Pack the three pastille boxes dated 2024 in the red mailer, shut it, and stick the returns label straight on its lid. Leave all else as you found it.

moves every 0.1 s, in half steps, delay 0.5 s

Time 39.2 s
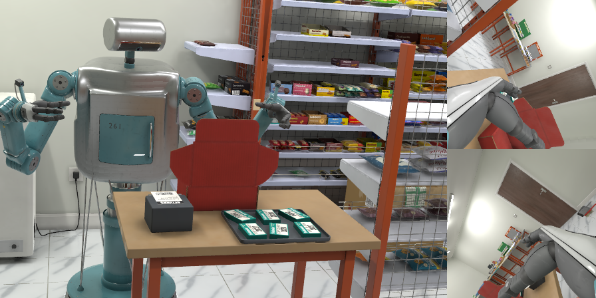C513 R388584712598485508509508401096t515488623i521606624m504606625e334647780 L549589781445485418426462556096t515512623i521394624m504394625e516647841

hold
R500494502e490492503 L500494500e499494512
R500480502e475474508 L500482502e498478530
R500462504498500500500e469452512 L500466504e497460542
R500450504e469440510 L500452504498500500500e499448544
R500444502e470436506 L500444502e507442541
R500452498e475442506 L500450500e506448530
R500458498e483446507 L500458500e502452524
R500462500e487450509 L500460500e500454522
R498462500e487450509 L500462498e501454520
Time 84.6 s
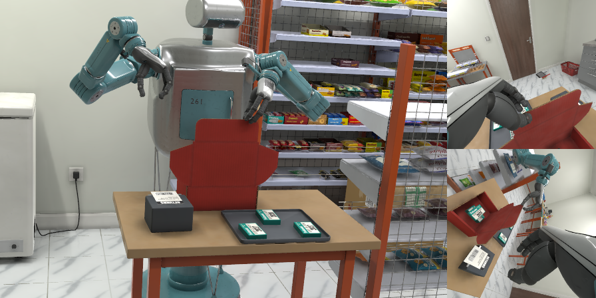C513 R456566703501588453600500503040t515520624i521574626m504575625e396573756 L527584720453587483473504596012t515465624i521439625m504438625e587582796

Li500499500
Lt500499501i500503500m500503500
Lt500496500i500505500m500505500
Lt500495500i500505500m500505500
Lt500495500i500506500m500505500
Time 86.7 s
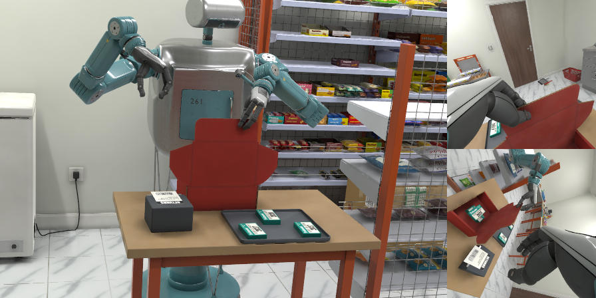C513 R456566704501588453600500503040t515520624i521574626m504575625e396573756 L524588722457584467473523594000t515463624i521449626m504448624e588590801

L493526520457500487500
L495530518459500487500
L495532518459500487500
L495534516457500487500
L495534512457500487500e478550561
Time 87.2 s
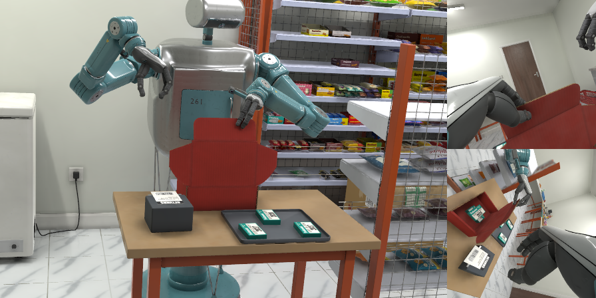C513 R456566704501588453600500503040t515520624i521574626m504575625e396573756 L522589728466569436478560577000t516462624i522448626m504449624e591601812

L497534510457500487500e474546556
L497534510457500487500e468542550
L497536508459498487500t499490497i499506497m500503499e471532538
L498532506463498487500
L498528504469500490500
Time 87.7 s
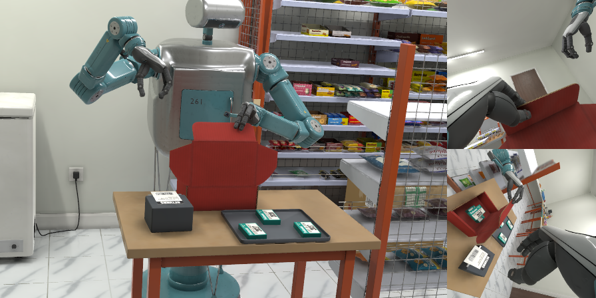C513 R456566704501588453600500503040t515520624i521574626m504575625e396573756 L521594732472543414486587548000t516461624i522448626m504447624e588615827

L500518502480502495500
hold
hold
hold
L500504498t500495498i500503499m500502499
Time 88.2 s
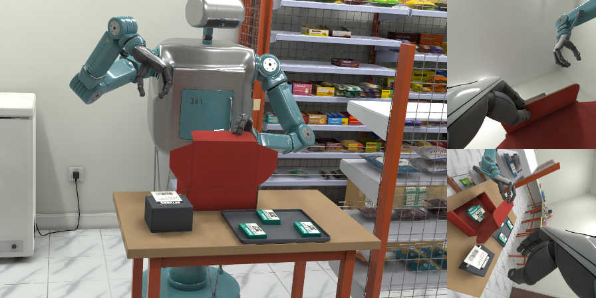C513 R456566704501588453600500503040t515520624i521574626m504575625e396573756 L521599734476513404496599514000t515461624i521448626m504447625e583621835

R502502498 Lt500499500i500499500m500500501
L500502500t500501500m500499500
R502504500 Lt500501500i500498501m500498500
L502502500t500502500i500497501m500497500
R500504498 L502500504t500503500i500496501m500497500
R504510498496494502500 L506484523t500508500i500487500m500491500
R508518499494488504500 L513468541500498498500t500513500i500482496m501485499
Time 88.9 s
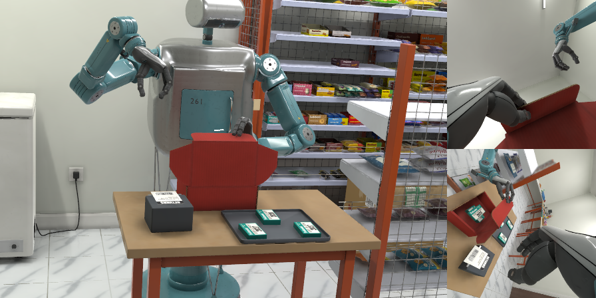C513 R456566703501588453600500503040t515520624i521574626m504575625e396573756 L520600734475510404496599511000t515462625i521448626m504447625e583621834

R514526501494482504500 L514460555500494494500t500516500i499478495m500482500
R518534501496478504500 L512460555501486486500t500511500i499478494m500489500
R518536501498476504500 L506454532504474472500i500491499e497506516
R516536501500474504500 L498448506507464460500i500503502e484506477
R514532499500476502500 L490440471513462453500i501508503e475498428
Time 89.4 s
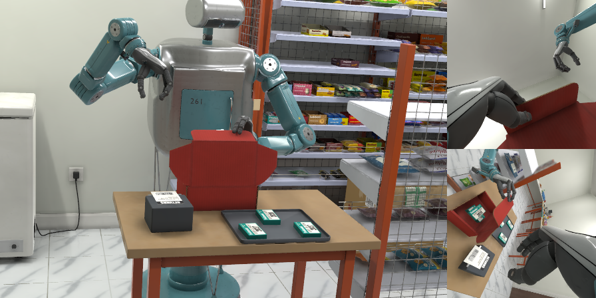C513 R457568703502587451600501506040t515520624i521574626m504575625e396575756 L521597738475510404497599511014t515468625i521439628m504439625e585620838

R512530499500476502500 L486438445520464449500i500507502e472480388
R508528501502476502500 L489440433528472448500e481452368
R508528501504476502500 L499444428540484447500e502418366
R508528501504476502500 L513452435548498449500e524392383
R508528501504476502500 L533466458551512456500e559380428
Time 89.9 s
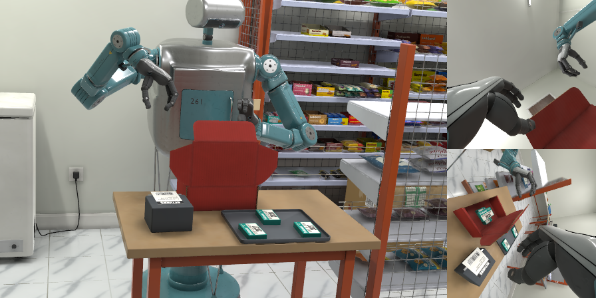C513 R461577703509586450596505526040t515520624i521574626m504575625e398579756 L524585745499517402516597517043t515481625i521420624m504426625e584621836

R508526501502476500500 L554482480553524462500
R510524503502476500500 L564494497550536470500
R510526503504478502500 L568504507546544475500
R510526501504478502500 L566512509543548481500
R512524501504478500500 L562516506539552483500e549442542
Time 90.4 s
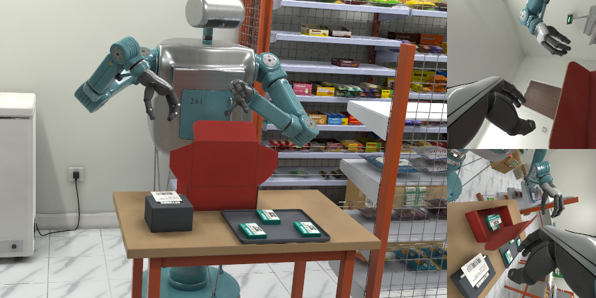C513 R464584704519587455588505547040t515520624i521574626m504575625e401581756 L525572729526540412552570548040t515481625i521426625m504426625e587599807

R514526503504476500500 L558522502535556482500e519480517
R520528501506476500500 L550536496533562482500e495496490
R526530502506474500500 L539550491531570482500
R530528504504474500500 L523562488526574480500
R530526506504478500500 L507574486522576479500
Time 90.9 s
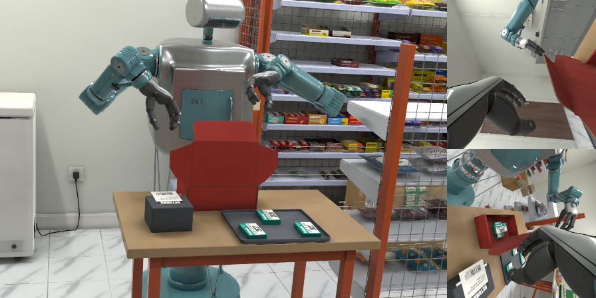C513 R467591704527589463576504565040t515520624i521574626m504575625e406582754 L541573729513568428584531545040t515481625i521426625m504426625e608574815

R528520504504482500500 L493582485517570481500
R524516504502486500500e521490493 L483582487511560485500
R518512503502490500500e510488495 L485564491507542488500
R510508503500494500500e506492494 L488542495503526492500
R506504500e502498498 L494520498500512496500
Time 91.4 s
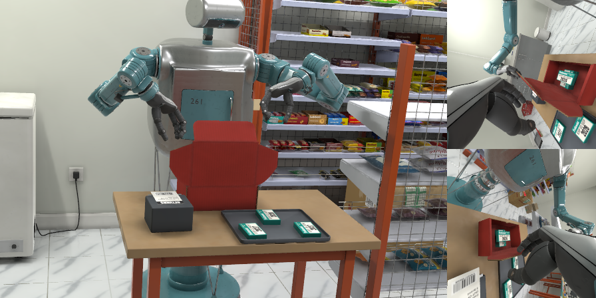C513 R473599706534590474559501581040t515520624i521574626m504575625e415581751 L551586728489585449599508492040t515481625i521426625m504426625e601573806

hold
hold
R500502500 L500504500
R498522502498500500500 L500522502498498498500
R498542506496500500500 L500542506494498498500
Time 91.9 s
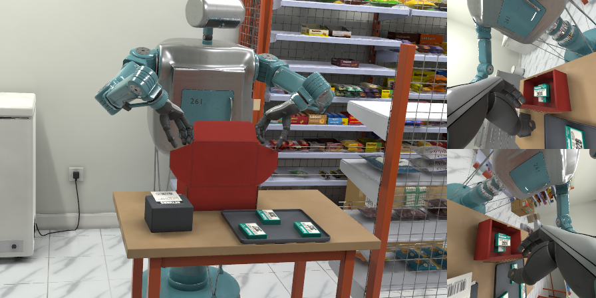C513 R478602707537591479550500586040t515520624i521574626m504575625e418580750 L547602726479591463588501452040t515481625i521426625m504426625e590574795

R500548506496504500500 L500548506496494500500
R502538504498514498500 L498540504498486500500
R504526504500532498500 L496526504500468500500
R503514508500548500500 L492512505500454500500
R505504514500554500500 L489504509500446502500e537512543
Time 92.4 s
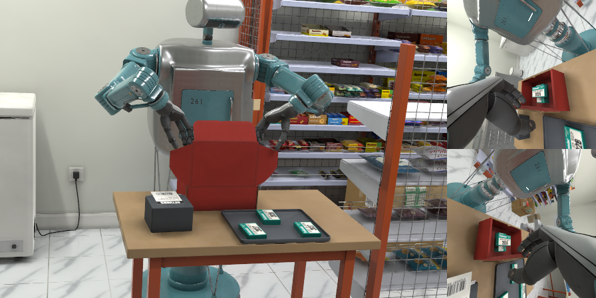C513 R478605707537590478550501586040t515520624i521574626m504575625e417582751 L547605726480590462588499453040t515481625i521426625m504426625e591577797

R503500516500554498500 L487502513500444502500
R505502518500554498500t501500500 L487502513500444502500
R507502519500556498500 L485502511500444502500
R509500517500556498500 L483500509500444502500t501498499
R511500517500556498500m499499500 L481500509500444502500
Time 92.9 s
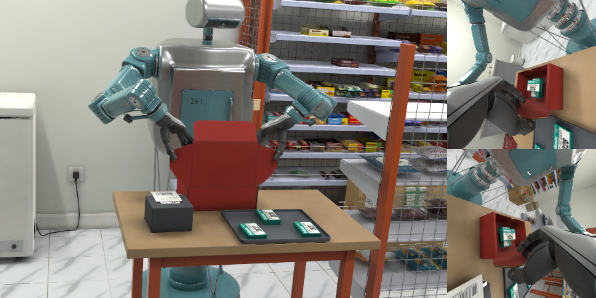C513 R479613708530590468571502570040t515519624i521574626m504575625e408591757 L546613727492590457597498477041t515481625i521426625m504426625e597583805

R515500519500552496500 L477502508500448502500m500501501
R518500523500544496500t502502500 L471500510498456502500m500500501
R528500532502516498500 L459500511500482502500t501495500i500503500m500501500
R535502537502488500500 L451500511500510500500t501499501i501500500m500500499
R538502529500474502500m501500500 L452500505500526500500t501499501
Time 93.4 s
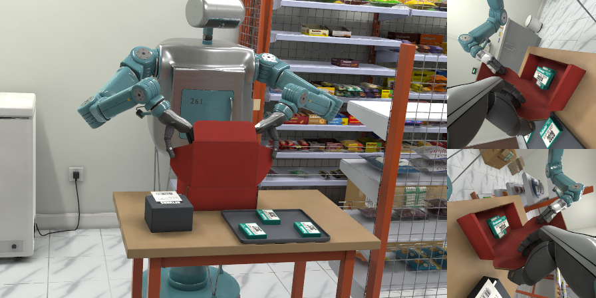C513 R480613712511590457596501527041t514518624i521574626m505575626e400596764 L543613731513590458596499528041t514482624i521426625m504425625e602584811

R537500521500474502500t501503500 L458500499500526500500i500499500
R525500512502484500500t501504500 L474500496500516500500t501497500
Lt501495500
Rt500505500 Lt501495499
Rt500504499 Lt501495499
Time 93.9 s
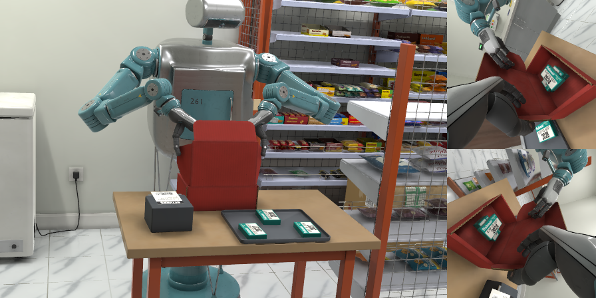C513 R486613720505589456599499511042t515518625i521574626m504574625e403598764 L534613733519589460590500543041t514482624i521427625m504426625e598586808

Ri500497500m500497500 Lt501497499i500502500m500501500
Rt499501500i500494500m500495500 Lt500499500i500505500m500504501
Rt499500500m500495500
Ri500494500m500495500 Li500505500m500504500
Ri500494500m500495500 Lt500499500i500505500m500506500
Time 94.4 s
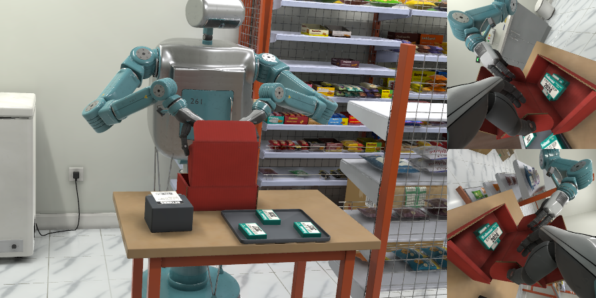C513 R490613722509590457598500521040t516519625i521574626m504574625e405598763 L529613733515589458594500534041t515482625i521426625m504426625e597586806

Rt500501500i500494500m500495500 Li500505500
Ri500494500m500495500 Li500505500m500505500
Ri500494500m500495500 Li500505500m500506500
Ri500494500m500495500 Li500505500m500505500
Ri500494500m500494500 Li500505500m500505500
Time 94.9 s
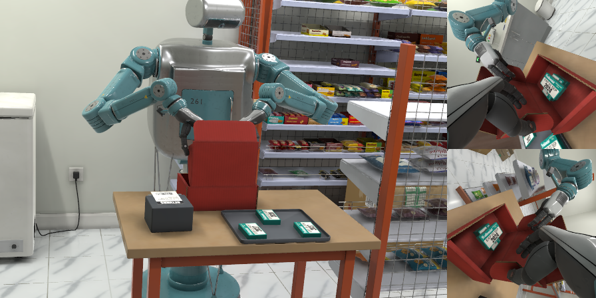C513 R490613722509590457598500520035t515518625i521567626m505568626e405598763 L529613733515589458594500535037t515483625i521432625m504430625e597586806

Ri500493500m500494500 Li500505500m500506500
Ri500493500m500494500 Li500505500m500506500
Rm500494500 Li500506500m500506500
Rt500505499i500497499m500499499 Li500506500m500506500
Rt500510499i500496498m500500499 Lt500494499i500501499m500501499
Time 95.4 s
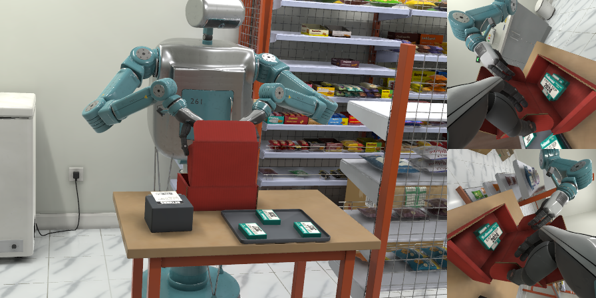C513 R490613722509590457598500520027t515517625i521558626m505560626e405598763 L529613733515589458594500535030t515484625i521440625m504439626e597586806

Rt501514498i499494497m500499498 Lt501490499i500502498m500500499
Rt501516497i499493497m500497498 Lt501486498i500504497m500501498
Lt501484497i499506497m500503498
Rt500511498i500495499m500496500
Rm500497500 Lt501489498i500504499m500504499
